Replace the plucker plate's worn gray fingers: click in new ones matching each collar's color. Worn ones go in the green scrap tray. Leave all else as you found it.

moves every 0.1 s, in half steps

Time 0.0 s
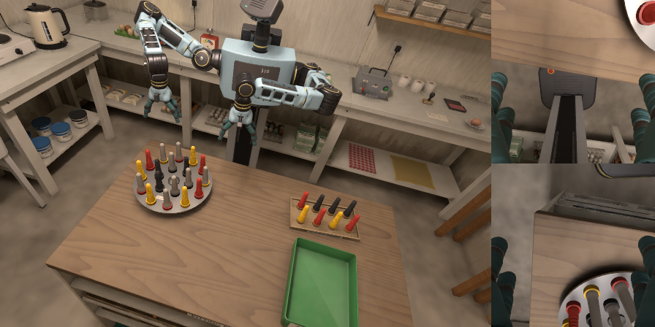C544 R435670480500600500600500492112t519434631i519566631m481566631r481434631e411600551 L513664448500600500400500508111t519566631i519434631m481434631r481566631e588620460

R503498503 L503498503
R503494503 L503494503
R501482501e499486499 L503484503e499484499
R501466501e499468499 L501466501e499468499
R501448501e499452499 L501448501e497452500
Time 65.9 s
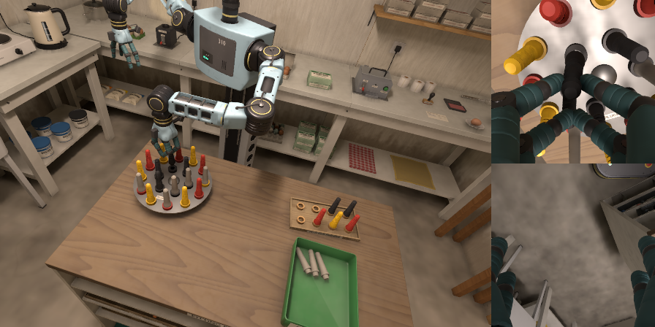C544 R385643537500600500576500435112t519434631i519566631m481566631r481434631e408573609 L449673428500600500581500441009t519512629i519486630m481495628r481505628e526619420

Lt500478489i500538473
hold
hold
L506500500
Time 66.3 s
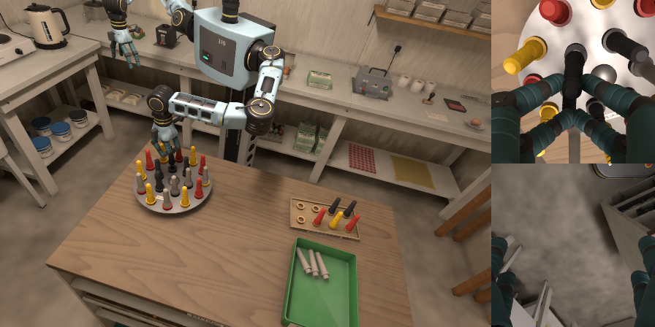C544 R385643537500600500576500435112t519434631i519566631m481566631r481434631e408573609 L449673428500600500581500441009t519512629i519487630m481495628r481505628e526619420

hold
hold
hold
L501508499
L501516496
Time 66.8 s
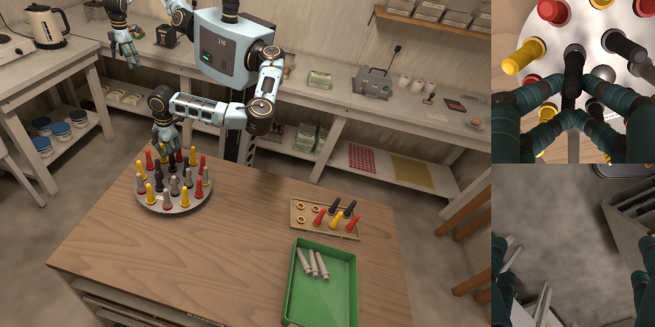C544 R385643537500600500576500435112t519434631i519566631m481566631r481434631e408573609 L449674428499600500581500441009t519512629i519487630m481495628r481505628e526619420

L500524497
L501526499
L503524500
L503520500
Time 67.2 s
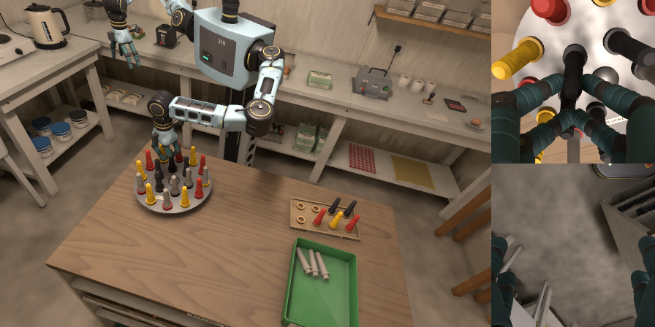C544 R385643537500600500576500435112t519434631i519566631m481566631r481434631e408573609 L449678428500600500581500441009t519512629i519487630m481495628r481505628e526621420

L503512500
hold
hold
hold
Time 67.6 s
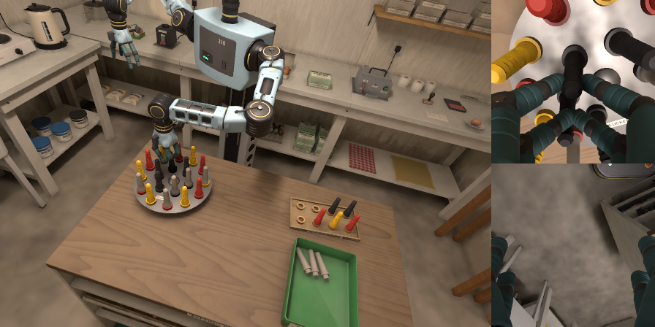C544 R385643537500600500576500435112t519434631i519566631m481566631r481434631e408573609 L449679428500600500581500441010t519513630i519486630m481495628r481505628e526621421

L504508498t500474485i500541467m500535471r500465471
L506518497t500472483i500544463m500537467r500463467
L506526497t500471483i500544462m500538466r500462466
L506530497
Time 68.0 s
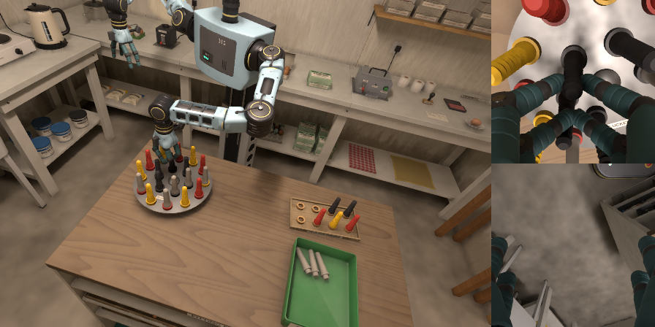C544 R385643538500600500576500435112t519434631i519566631m481566631r481434631e408573609 L449681427499600500581501441009t519512629i519487630m481496628r481505628e526622421

L506536497t500470480i500543464m500538465r500462465
L504540496i500543464m500538464
L503540494t500468478i500545461m500540461r500460461
L503536494t500466477i500546458m500541457r500459457
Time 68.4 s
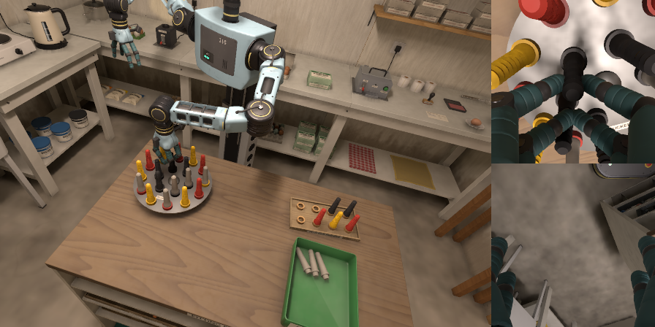C544 R386643538500600500576500435112t519434631i519566631m481566631r481434631e407573609 L450681428499600501580501441009t519513628i519487628m481496628r481504628e526622421

L504524496t500466477i500547458m500542456r500458456
L503512497i500547457m500542455
L501504499
L501498499497500500500t500473484i500540471m500536469r500464469
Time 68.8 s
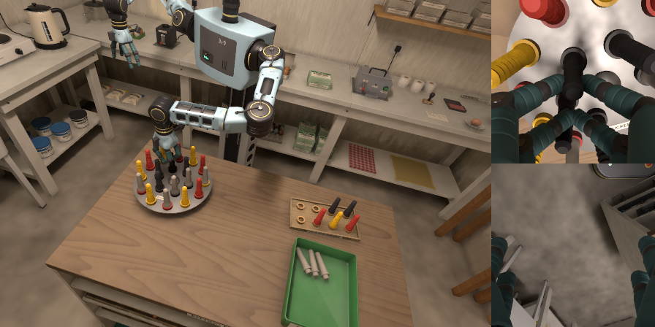C544 R385643538500600500576500435112t519434631i519566631m481566631r481434631e407573609 L450681428500600501580501441009t519513628i519487628m481496628r481504628e526622421

L501498499t500490496i500516493m500514492r500486492
Lt500501500i500499500m500499500r500501500
Lt500503500i500497500m500497500r500503500
Lt500504500i500496500m500496500r500504500
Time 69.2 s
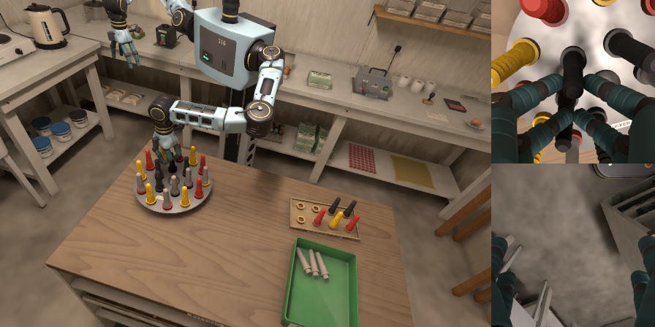C544 R385643537500600500576500435112t519434631i519566631m481566631r481434631e408573609 L449681427500600501581500441016t519516628i519484629m481492629r481507629e526622421

L503500500
hold
Lt500501501i500499501m500491501r500509501
Lt500502502i500498501m500490502r500510502
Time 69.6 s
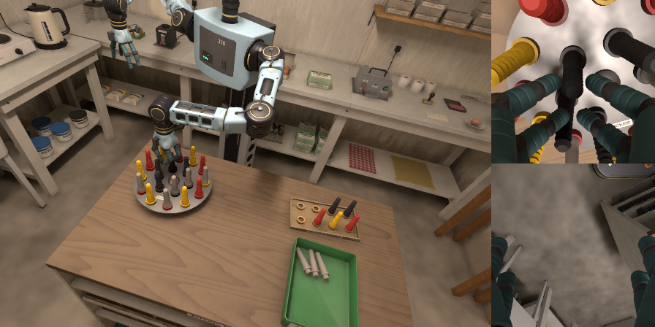C544 R385643537500600500576500435112t519434631i519566631m481566631r481434631e408573609 L449681427500600500580500441020t519518629i519482629m481489629r481511629e526622421

Lt500502502m500490502r500510502
Lt500502501i500498501
Lt500502501i500498501
hold
Lm500499500
Lr500501500
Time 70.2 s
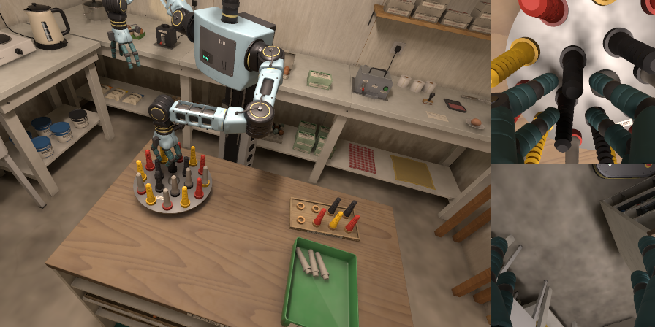C544 R385643537500600500576500435112t519434631i519566631m481566631r481434631e408573609 L450681427500600500580500441026t519521631i519479631m481479631r481521631e526622421

L503488500
L503468500
L511446491
L527432476
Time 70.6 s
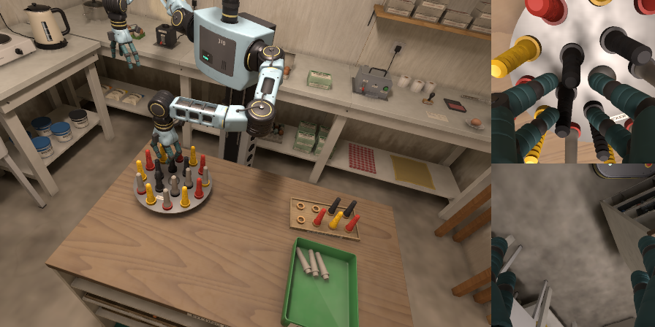C544 R385643537500600500576500435112t519434631i519566631m481566631r481434631e408573609 L450675427500600500581500441026t519522631i519479631m481479631r481521631e526620420

L548436457
L566454438
L574476429
L574494429
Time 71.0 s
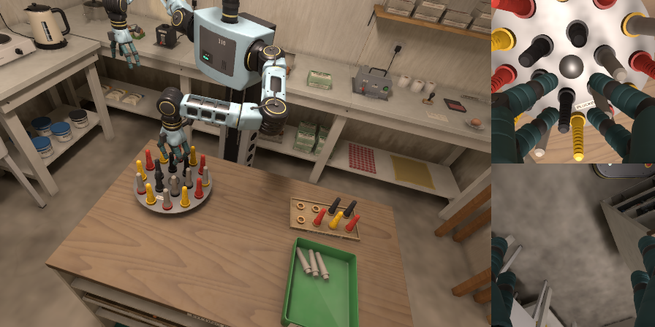C544 R385643537500600500576500435112t519434631i519566631m481566631r481434631e408573609 L460668417499600500580501441026t519522631i519479631m481479631r481521631e536617419

L563504441
L548508454
L533508471
hold
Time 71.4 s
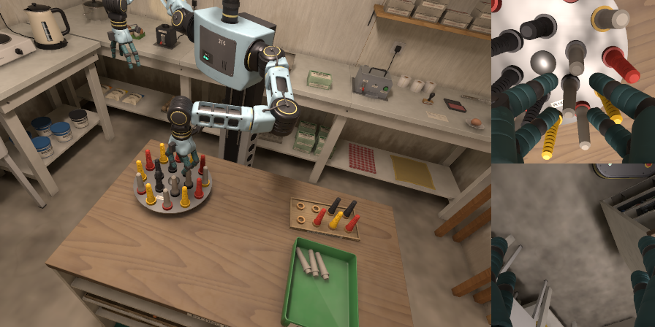C544 R385643537500600500576500435112t519434631i519566631m481566631r481434631e408573609 L467669409499600500580501441026t519522631i519479631m481479631r481522631e543616419

hold
hold
hold
L501518501
L503536503
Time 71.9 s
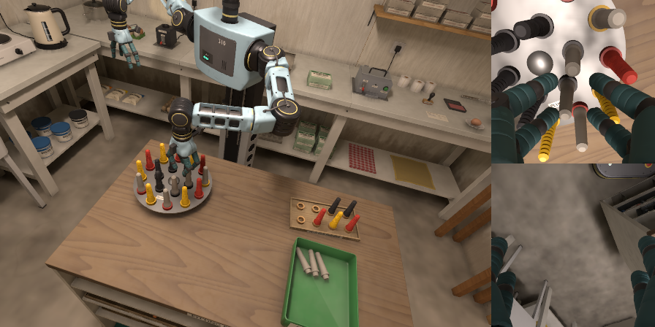C544 R385643537500600500576500435112t519434631i519566631m481566631r481434631e408573609 L468671409500600500581500441026t519522631i519479631m481479631r481522631e544616419

L503550503
L503550503t500494500i500505500m500505500r500495500
L503540503t500496499i500503499m500504499r500496499
L501526501t500488496i500517494m500517494r500483494
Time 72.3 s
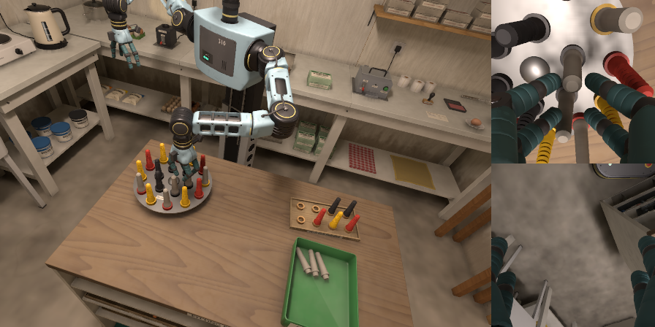C544 R385643537500600500576500435112t519434631i519566631m481566631r481434631e408573609 L468679409500600500581500441018t519517631i519482630m481483630r481518630e544619419

L503514500t500495500i500504500m500504500r500496500
Lt500500501i500497501m500501501
L503504500t500504501m500499503r500501503
Lm500501502r500499502
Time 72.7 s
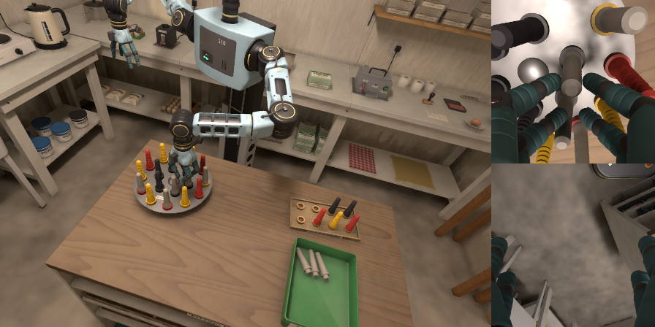C544 R385643537500600500576500435112t519434631i519566631m481566631r481434631e408573609 L468680409500600500581500441018t519517631i519482631m481487631r481513631e544620419

Lt500499500i500501500m500502500r500498500
Lt500487496i500517494m500515493r500485493
Lt500496500i500504500m500501500r500498500
Lt500499500i500503500m500502500r500498500
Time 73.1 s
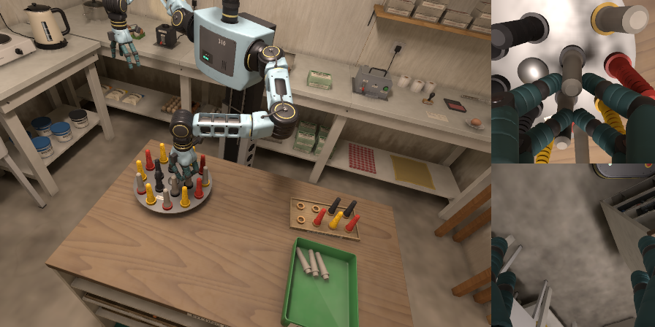C544 R385643537500600500576500435112t519434631i519566631m481566631r481434631e408573609 L468680409500600500581500441014t519514631i519484631m481492629r481508629e544620419

L500498503t500488495i500519492m500515493r500485493
Lt500478488i500533480m500529480r500471480
Lt500475485i500537475m500532475r500468475
Lt499474485i500537475m500532475r500468475
Lt499475486r500468476
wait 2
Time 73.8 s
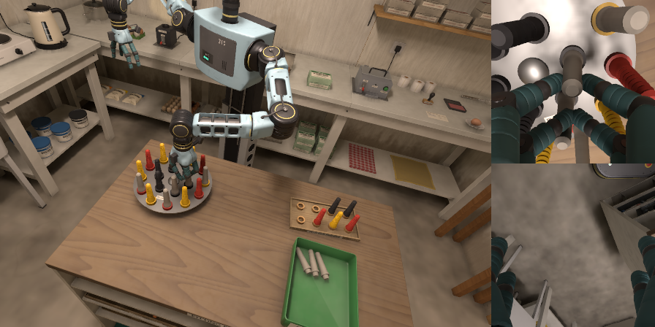C544 R385643537500600500576500435112t519434631i519566631m481566631r481434631e408573609 L468680409500600500581500441010t519512630i519486630m481495629r481505629e544620419

L501490501t500473484i500540471m500534472r500466472e501490499
L501480501t500472483i500540470m500535471r500465471
L501462501
L504440501
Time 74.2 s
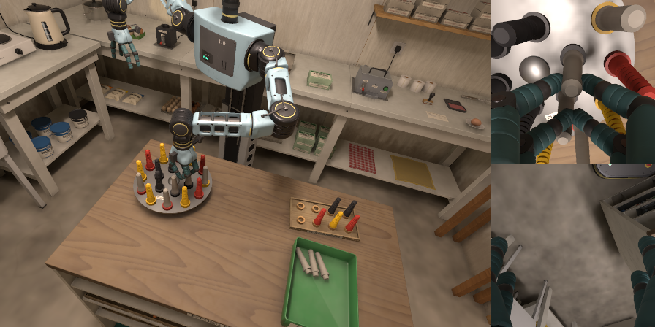C544 R385643537500600500576500435112t519434631i519566631m481566631r481434631e408573609 L468678409500600500580500441010t519512630i519486630m481495628r481505628e544618419

L513418495
L526398484
L544388467497498500500i500541469m500535470r500465470
L563396452494494500500
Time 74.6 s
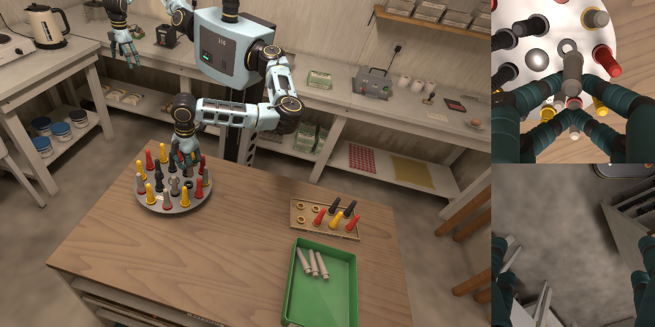C544 R385643537500600500576500435112t519434631i519566631m481566631r481434631e408573609 L471663407499600500581500441010t519512630i519486630m481495628r481505628e547613419

L583426438490488502500
L599458426485482502500
L608488420480478504500
L612504418476474502500
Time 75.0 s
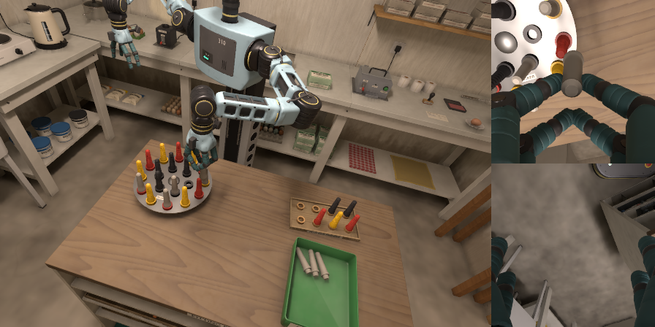C544 R385643537500600500576500435112t519434631i519566631m481566631r481434631e408573609 L485654395498600492585498448010t519512630i519486630m481495628r481505628e559609421

L612514418475472504500
L612518418472470504500
L612520418470468505500
L612522421468466505500
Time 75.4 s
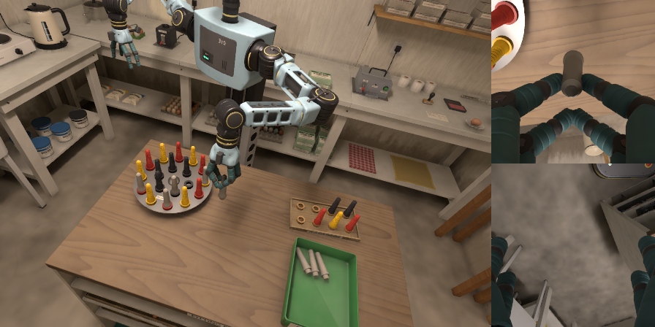C544 R385643537500600500576500435112t519434631i519566631m481566631r481434631e408573609 L503656380498597477593494464010t519512630i519486630m481495628r481505628e573608427

L612522421466464507500
L610524423466464507500
L610524423466464507500
L610526423468466505500
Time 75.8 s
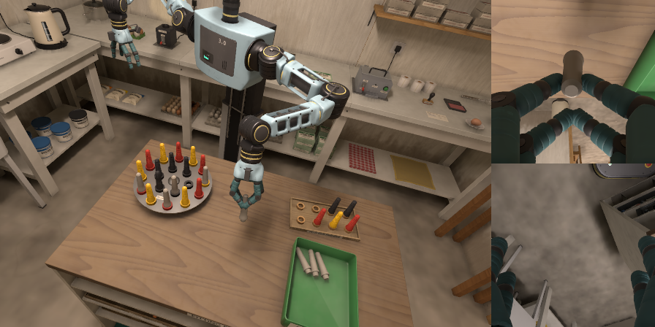C544 R385643537500600500576500435112t519434631i519566631m481566631r481434631e407573609 L519660368500592462598493482010t519512630i519486630m481495628r481505628e583606435

L610528423468466505500
L610532423468468505500
L609532421470468505500
L609534421472470504500
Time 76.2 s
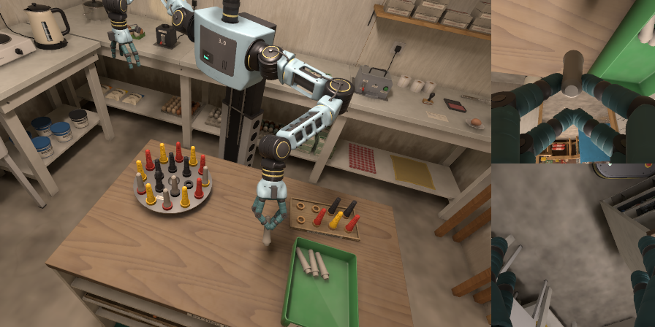C544 R385643537500600500576500435112t519434631i519566631m481566631r481434631e407573609 L538665354506584446600495502010t519512630i519486630m481495628r481505628e587604438

L608536423475474504500
L608538423477478504500
L603548424483484503500
L598560427487488502500
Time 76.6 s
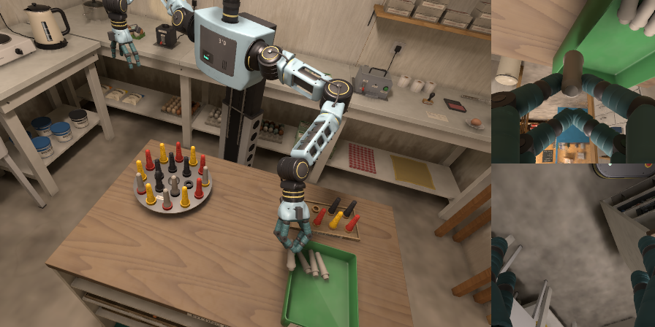C544 R385643537500600500576500435112t519434631i519566631m481566631r481434631e407573609 L558672339513576436598499518010t519512630i519486630m481495628r481505628e586606438

L583572438
L566580450t500479488i499534478m500529479r500471479
L543574466t500492497i500513495m500511495r500489495
L522560482t500501500i500499500m500499500r500501500e467524477
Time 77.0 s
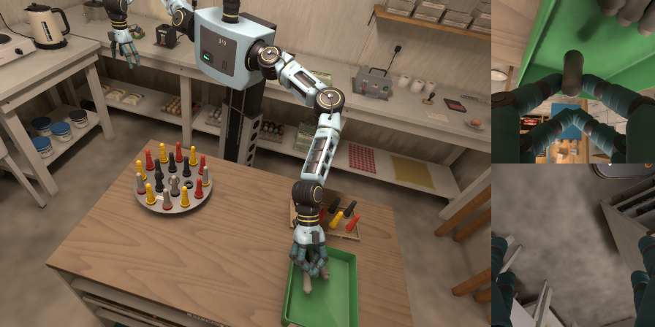C544 R385642537500600500576500435112t519434631i519566631m481566631r481434631e407573609 L570684329514574435598500521011t519513630i519486630m481495629r481505629e580612433

L508538494t500503500i500497500m500497500r500503500
Lt500505500i500496500m500495500r500504500
Lt500508501i500493500m500488501r500511501
L499502504m500488501r500512501
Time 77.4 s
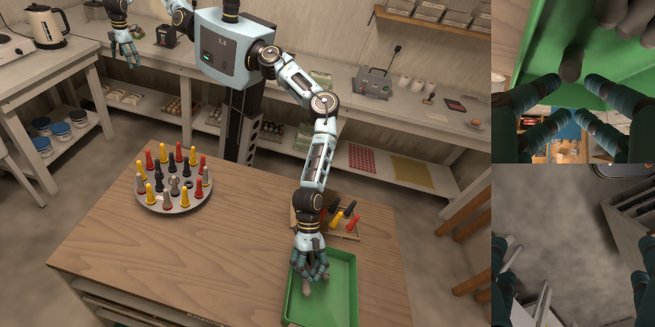C544 R385643537500600500576500435112t519434631i519566631m481566631r481434631e408573609 L571689328514574434598500521021t519519630i519481631m481489629r481511629e578613431

Lt500503500i500498500m500490501r500510501
Lt500501500r500506501
Lm500497501
hold
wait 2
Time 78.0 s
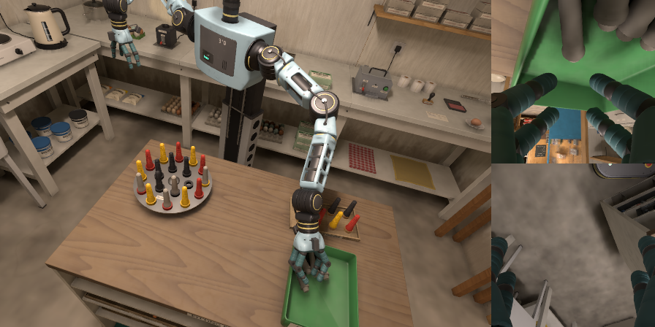C544 R385643537500600500576500435112t519434631i519566631m481566631r481434631e407573609 L571689328514574434598500521027t519522631i519478631m481478631r481521631e578613431

L499498501
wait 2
L503470508501500501500
L511444521504500501500
L530434553511502502500
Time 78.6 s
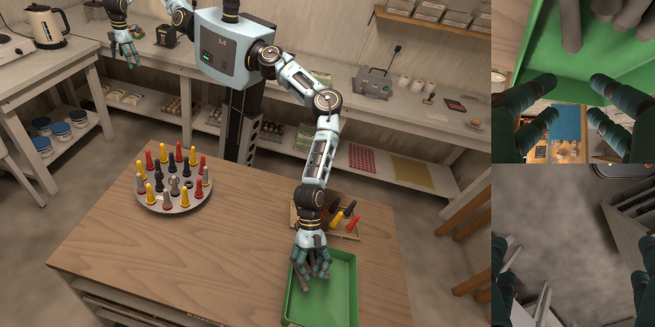C544 R385643537500600500576500435112t519434631i519566631m481566631r481434631e407573609 L571684330514575435598500521027t519522631i519478631m481478631r481521631e580611432

L551442586520504502500
L566454611528506505500
L574464621538508506500
L575472625544510508500
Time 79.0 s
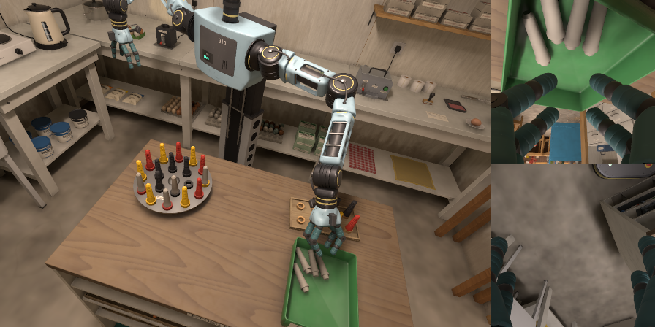C544 R386642537500600500576500435112t519434631i519566631m481566631r481434631e407573609 L582677347511585448598499518027t519522631i519478631m481478631r481521631e591602443

L574476623548510507500e542464566
L574482623550510508500e535476560
L574486623550510508500
L574494626550510508500
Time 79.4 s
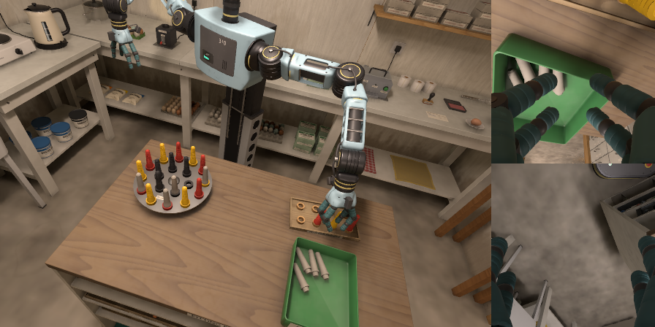C544 R385643537500600500576500435112t519434631i519566631m481566631r481434631e407573609 L593675365506595469599498513027t519522631i519478631m481478631r481521631e598597454

L575500628547510508500
L572504622543508507500
L566506614536506506500e514488538
L553510593527504503500
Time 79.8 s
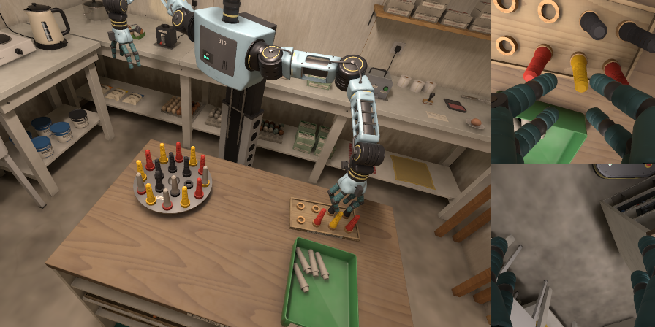C544 R386643537500600500576500435112t519434631i519566631m481566631r481434631e407573609 L606675387501600494600499508027t519522631i519478631m481478631r481521631e601594461

L539512569519502504500
L523510543
hold
hold
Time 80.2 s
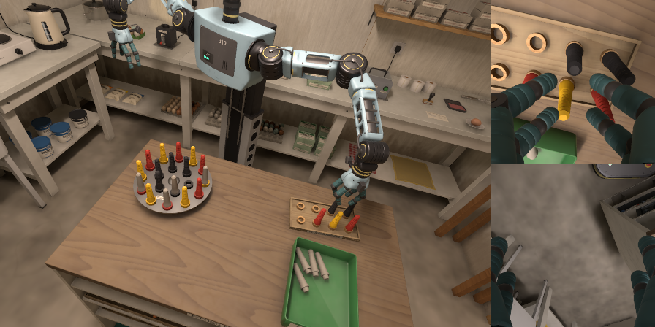C544 R386642537500600500576500435112t519434631i519566631m481566631r481434631e407573609 L610677394500600499600500507027t519522631i519478631m481478631r481521631e602593464

hold
L501498501
hold
L501508501
L500526503
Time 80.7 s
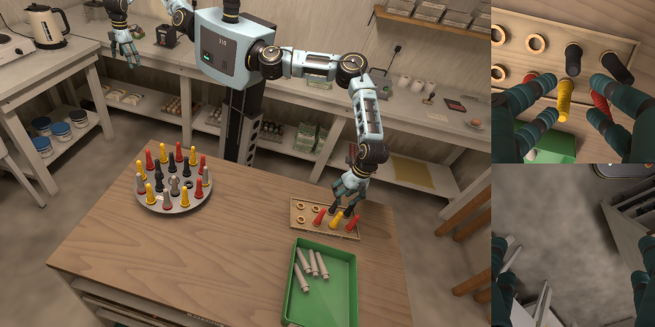C544 R386642537500600500576500435112t519434631i519566631m481566631r481434631e407573609 L610678394500600500600500507027t519522631i519478631m481478631r481521631e602593464

L502542504
L500548503
L501544501t500489500i500511500m500511500r500489500
L501532501
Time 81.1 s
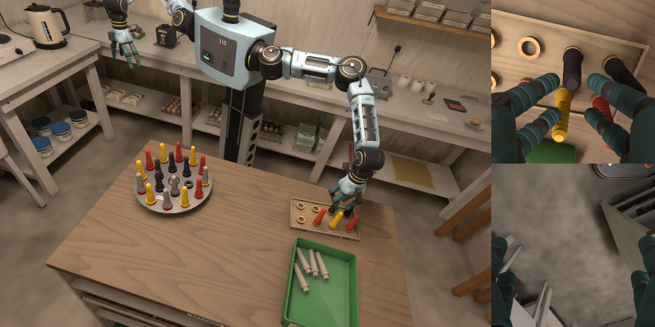C544 R386642537500600500576500435112t519434631i519566631m481566631r481434631e407573609 L610685394500600500600500507017t519516631i519483631m481483631r481516631e601595462

L500520503t500498500i500503499m500505499r500496499
L500508503t500491496i500517493m500517493r500484493
Lt500481490i500531483m500529483r500471483
Lt500474485i500537475m500534475r500466476
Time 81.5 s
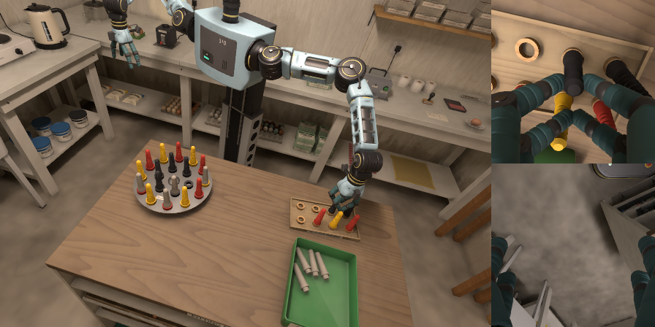C544 R385643537500600500576500435112t519434631i519566631m481566631r481434631e407573609 L610687394500600500600500507010t519514630i519487630m481495628r481505627e601596461

Lt500475486i500536476m500528479r500472479
Lt500475486m500529478r500472479
Lm500529479
Li500536475
L499484501
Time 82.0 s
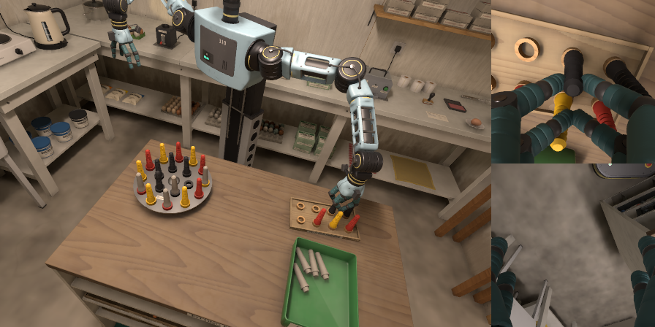C544 R385642537500600500576500435112t519434631i519566631m481566631r481434631e407573609 L610687394500600500600500507009t519513629i519487630m481495627r481505627e601596461

L499456501e506494517
L477434504500502500500
L444422508500506500500
L407428512500510500500
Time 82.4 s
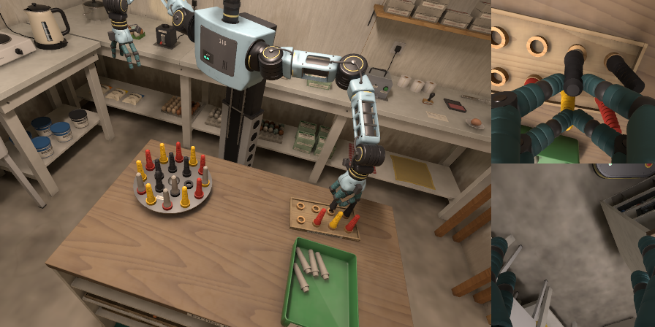C544 R386642537500600500576500435112t519434631i519566631m481566631r481434631e407573609 L607679394500600500600500506009t519513629i519487630m481495627r481505627e602593465

L380442514500512500500
L365456513500516500500e499484507
L359464516501518501500e497490497
L358466515501520501500e497498489
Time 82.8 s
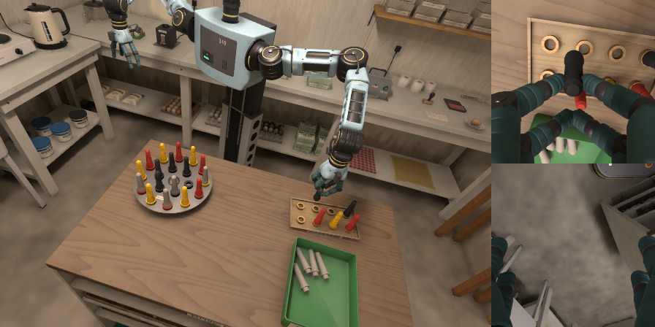C544 R385643537500600500576500435112t519434631i519566631m481566631r481434631e407573609 L587670396501600499600499498009t519513629i519487630m481495627r481505627e602589467

L356468516501520501500e494502478
L355468515501522501500e492508468
L353470516500522503500e487514458
L353470516500524503500e484520450
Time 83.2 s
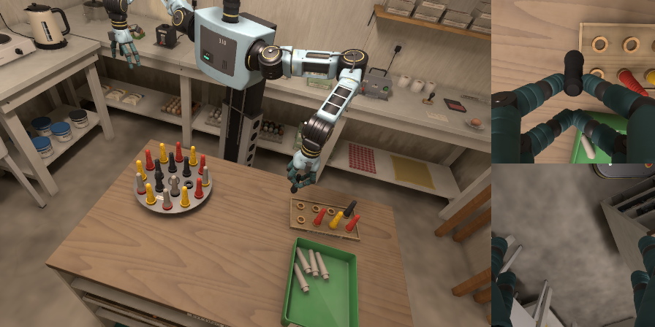C544 R385643537500600500576500435112t519434631i519566631m481566631r481434631e407573609 L563665399501600500599499486009t519513629i519487630m481495627r481505627e600590463

L355472518500524503500e477528437
L358474518501526501500
L358474518501526501500
L356476516501526501500
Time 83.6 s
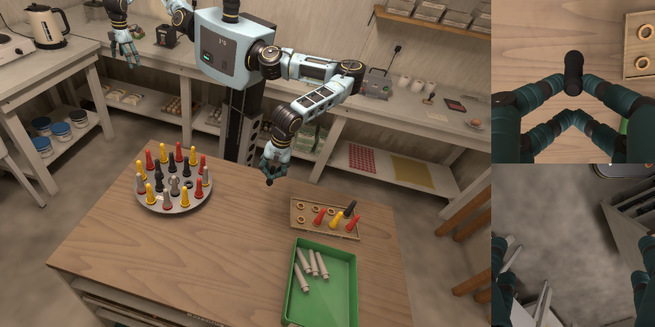C544 R385642537500600500576500435112t519434631i519566631m481566631r481434631e407573609 L539660402501600500596499472009t519513629i519487630m481495627r481505627e596595451

L356476516499524501500
L355478518499524501500
L358478518499524501500
L356478519500524503500
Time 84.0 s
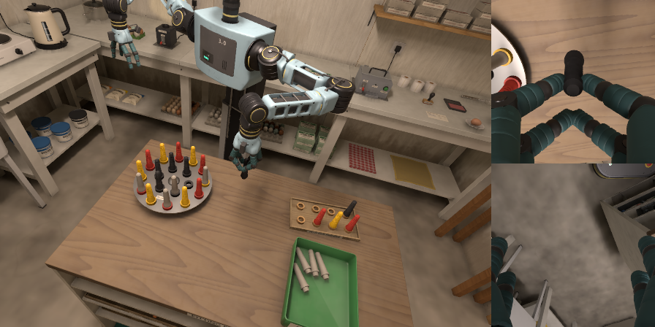C544 R385643537500600500576500435112t519434631i519566631m481566631r481434631e407573609 L518657404501600500592499461009t519513629i519487630m481495627r481505627e584604436

L358478518500522503500
L356482519500522503500e377546429
L356486519500520500500e369534438
L362504519500518500500
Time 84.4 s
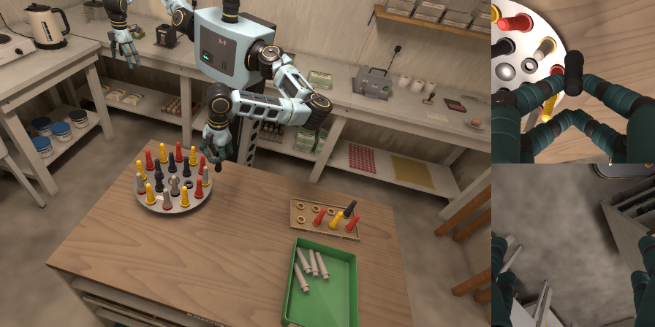C544 R385643537500600500576500435112t519434631i519566631m481566631r481434631e407573609 L492654407500600500585500448009t519513629i519487630m481495627r481505627e565612424

L372534517499516501500
L390564515499512501500
L413588512499508501500
L441592508
